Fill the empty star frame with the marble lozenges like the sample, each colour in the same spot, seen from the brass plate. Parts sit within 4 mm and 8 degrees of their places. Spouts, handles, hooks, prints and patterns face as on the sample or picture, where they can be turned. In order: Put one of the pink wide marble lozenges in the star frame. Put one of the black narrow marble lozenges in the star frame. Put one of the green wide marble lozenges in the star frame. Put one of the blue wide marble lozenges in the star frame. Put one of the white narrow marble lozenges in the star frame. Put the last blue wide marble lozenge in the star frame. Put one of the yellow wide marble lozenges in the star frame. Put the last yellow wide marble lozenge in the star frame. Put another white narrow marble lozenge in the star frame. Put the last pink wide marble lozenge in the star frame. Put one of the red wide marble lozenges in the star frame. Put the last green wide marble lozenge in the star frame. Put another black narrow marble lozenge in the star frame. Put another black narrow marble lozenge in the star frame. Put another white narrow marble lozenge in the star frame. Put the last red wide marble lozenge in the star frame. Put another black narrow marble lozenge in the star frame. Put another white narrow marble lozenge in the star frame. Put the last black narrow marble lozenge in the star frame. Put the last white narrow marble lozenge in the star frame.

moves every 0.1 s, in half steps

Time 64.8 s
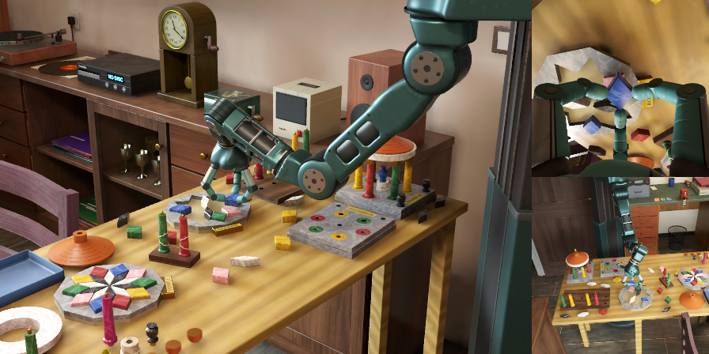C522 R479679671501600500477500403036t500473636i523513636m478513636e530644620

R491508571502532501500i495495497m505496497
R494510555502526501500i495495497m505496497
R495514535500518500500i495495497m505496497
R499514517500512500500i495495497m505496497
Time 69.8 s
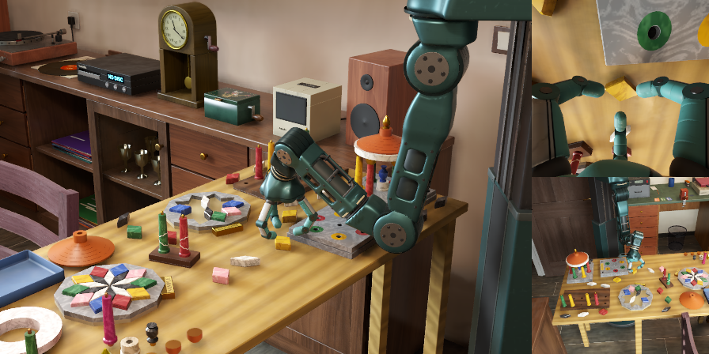C522 R509685635500600500531500405048t500468637i528516636m472516636e566663597

R500508500
R497516500
R497520500
R500520500
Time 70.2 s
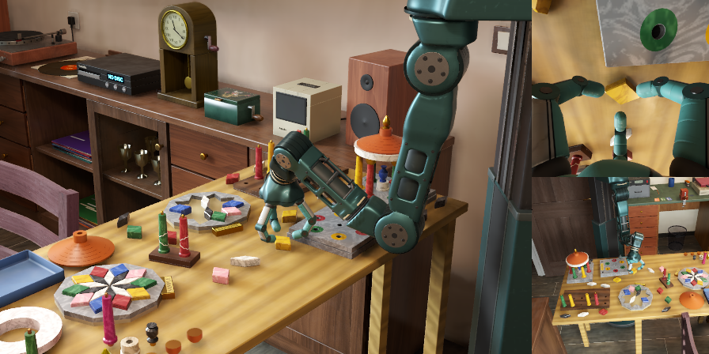C522 R508688635500600500531500405048t500468637i528516636m472516636e567663597

R503518500
R500512500
R500506500
hold
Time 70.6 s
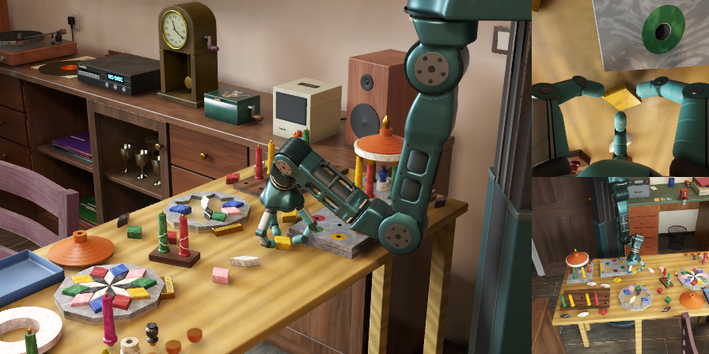C522 R509691635501600500531500405048t500468637i528516636m472516636e569663596

hold
hold
Rt500505500i496498500m504498500
hold
Ri496498500m504498500
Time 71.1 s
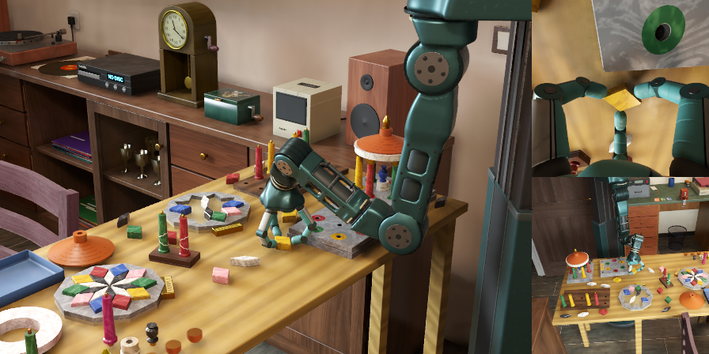C522 R509691635500600500531500405040t500472637i525514636m475514636e569663596

Rt500505500i496498500m504498500
Ri496498500m504498500
Rt500499500i496498500m501500500
Rt500500499i498499499m502499499
Rt500503497i496498497m505497497
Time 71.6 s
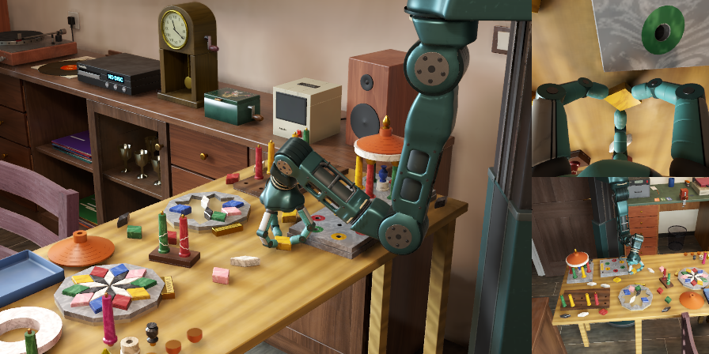C522 R509691635500600500531500405037t500473637i522513637m476514637e569663596

Rt500505497i494496496m508496496
hold
R500492500
R500478500
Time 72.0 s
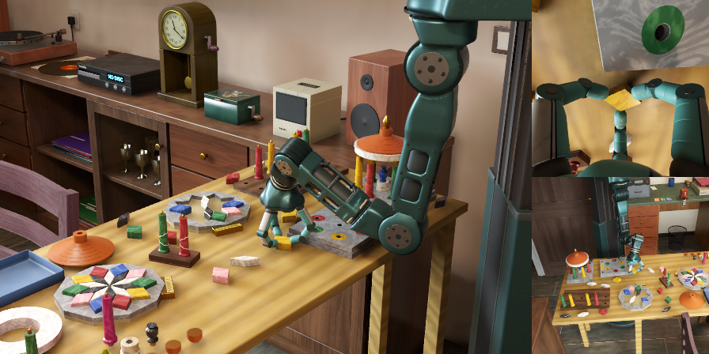C522 R509690635500600500531500405035t500474636i522513636m477513636e569663596

R491462505499508502500
R476450514499518502500
R456452526500528500500
R436466538501534498500
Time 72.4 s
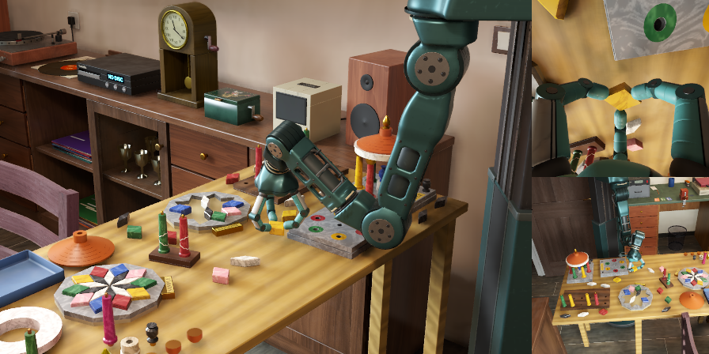C522 R504681638499600500520500402035t500474636i522513636m477513636e558661600

R424480546501536498500
R420490548500536500500
R421496549500534500500
R421498549500534500500
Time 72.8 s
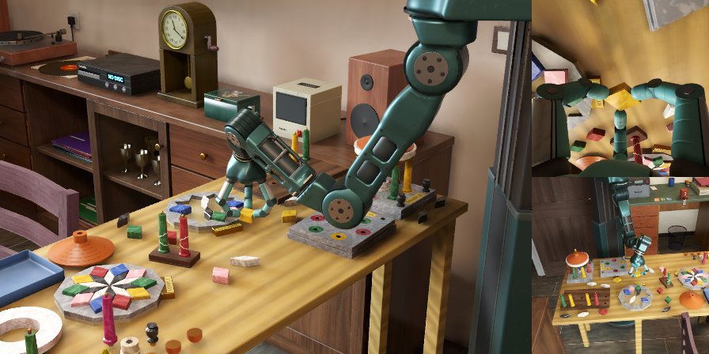C522 R487679648500600500493500400035t500474636i522513636m477513636e539653608

R420498548502536501500
R420500548502536501500
R424504546502534501500
R433508541502530501500
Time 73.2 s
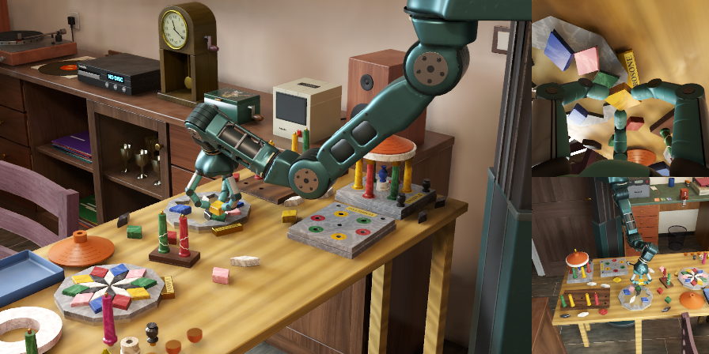C522 R470679658500600500468500405035t500474636i522513636m477513636e523639616

R449512531500524500500
R466516519499518502500
R482516509500510503500
R495512503502504501500
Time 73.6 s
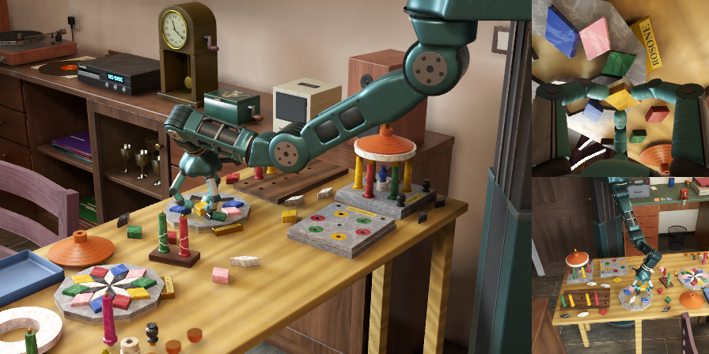C522 R462682663500600500455500411035t500474636i522513636m477513636e514629621

hold
hold
hold
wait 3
R501500498
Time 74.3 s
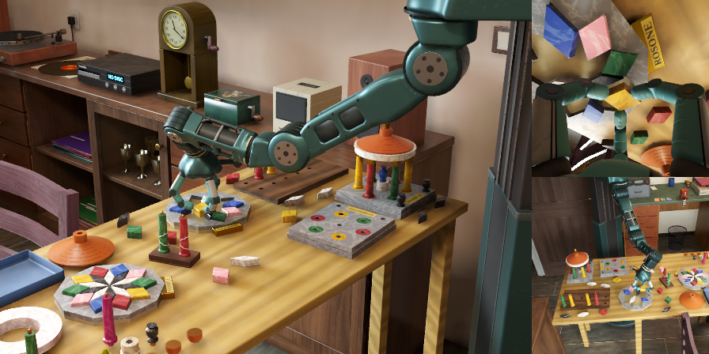C522 R462683663500600500455500411035t500474636i522513636m477513636e514629621

hold
hold
hold
R501504498
R501508498500502500500
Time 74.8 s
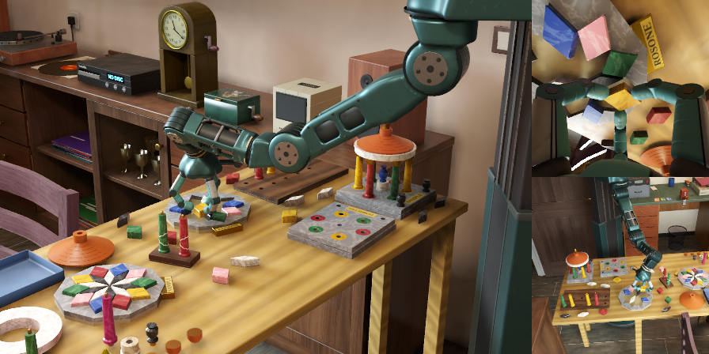C522 R462683663500600500454500411035t500474636i522513636m477513636e515629620

R501514498
R498514499
R501514498
R500512500
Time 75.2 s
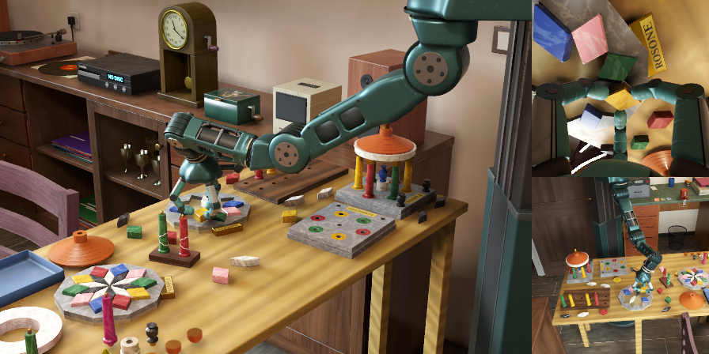C522 R462686662500600500454500411035t500474636i522513636m477513636e515629620

hold
hold
hold
Rt500503498i496498498m506497497
R501500498t500501499i499499499m502499499
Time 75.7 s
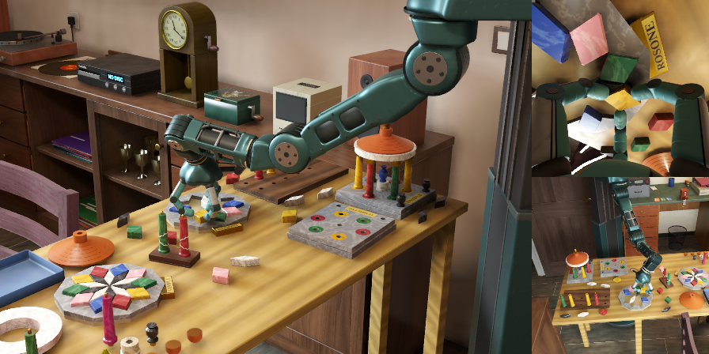C522 R462687663500600500454500411035t500474636i522512636m477513636e515629620

Rt500499500i501500500m499500500
Rt500498500i501501500m499501500
Rt500498500i503501500m498501500
Rt500496500i504502500m497502500
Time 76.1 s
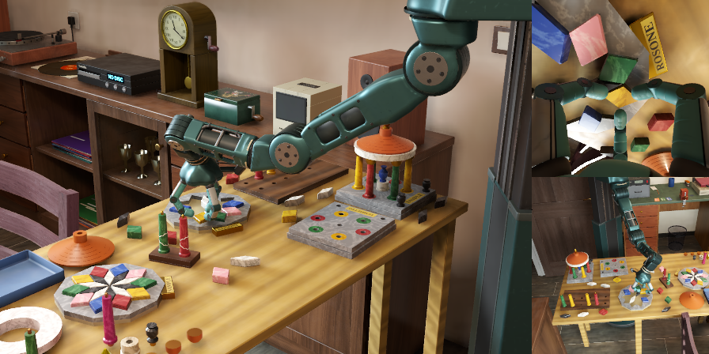C522 R462687662500600500454500411038t500472636i522513636m476514636e515629620

Ri504502501
hold
hold
hold
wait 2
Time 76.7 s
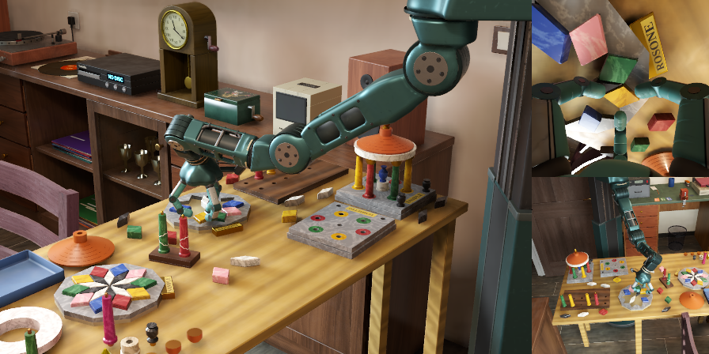C522 R462687662500600500454500411044t500469636i526515636m473515637e515629620

R499484502500496500500t500499500i502501500m499501500
R495464503500492500500
R480448512500486500500
R465440521500478500500
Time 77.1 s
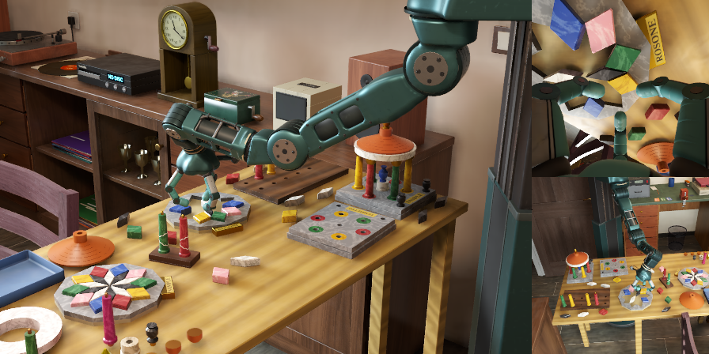C522 R459679664500600500461500408047t500469636i528516637m472516637e514627621

R454442527500474500500
R453450529500476500500
R461462525500480500500
R473472517500486500500
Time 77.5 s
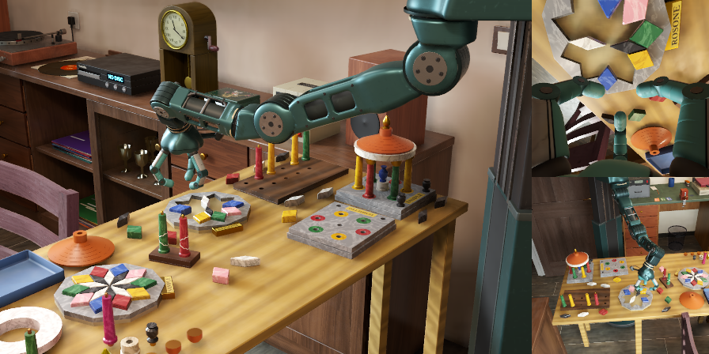C522 R451669670500600500477500403047t500469636i528516637m472516637e507614625

R486486507
hold
hold
hold
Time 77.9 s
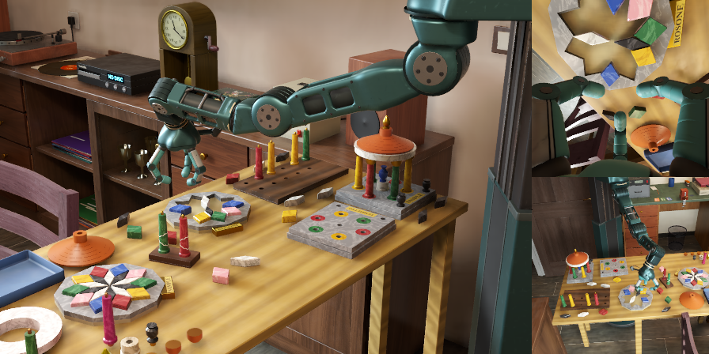C522 R449668670500600500478500402047t500469636i528516637m472516637e506611625

R500500500 B502500496
B507500486
B514500471
R497502503 B521499452
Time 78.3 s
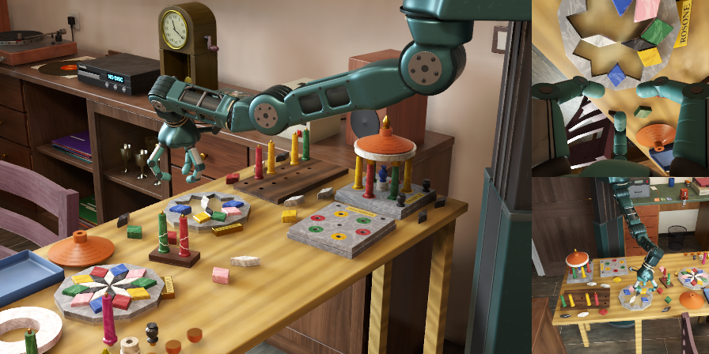C522 R449668675500600500474500403047t500469636i528516637m472516637e504611628

B527498436
R498502506 B533497424
B536497417
R502500504 B537496414
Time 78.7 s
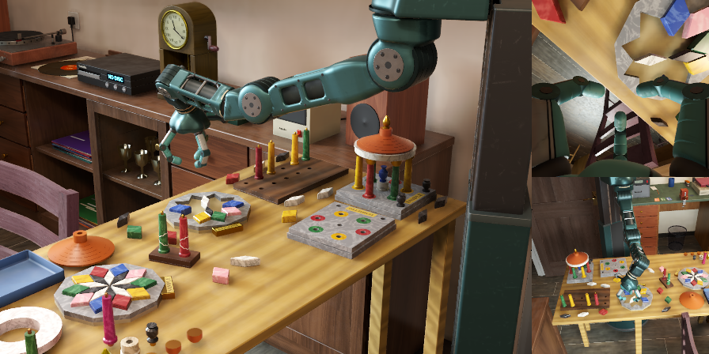C522 R454668705500600500456500410047t500469636i528516637m472516637e499611646

B537496414
B535496420
B532496429
B527496440
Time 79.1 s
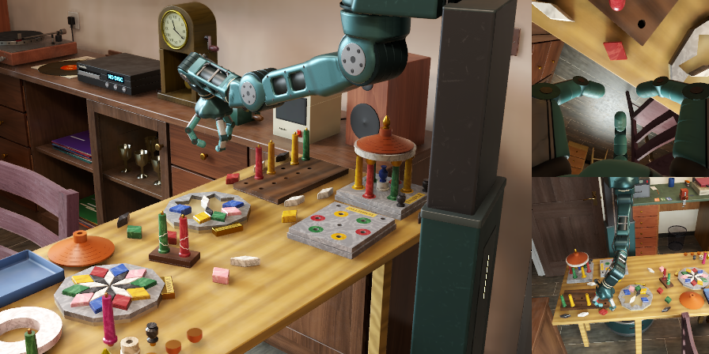C522 R468668735500600500438500421047t500469636i528516637m472516637e499611668

R500498497 B522497453
B515497470
R498498496 B507498487
R498498493
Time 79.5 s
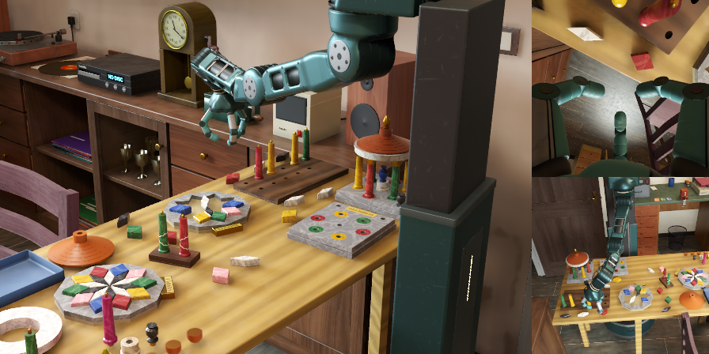C522 R474668745500600500432500427047t500469636i528516637m472516637e500611678

R499496494
hold
hold
hold
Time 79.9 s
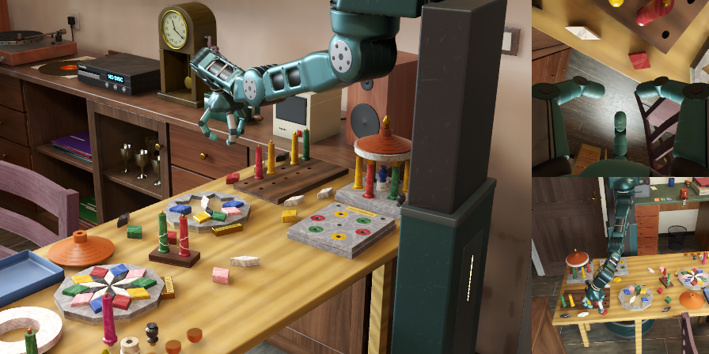C522 R473668744500600500432500426047t500469636i528516637m472516637e500611677

hold
hold
hold
R500498500 B500500500
